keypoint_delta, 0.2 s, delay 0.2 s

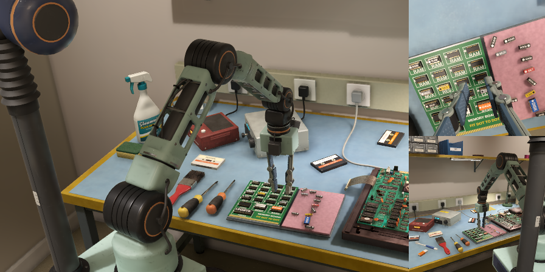R 130 927 1418, 0 100 -1, 91 0 -42, 30. Base. Camera 1815, -5 46 89, 99 10 0

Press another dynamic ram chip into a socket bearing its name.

R580504478501499502500499500 B500500500
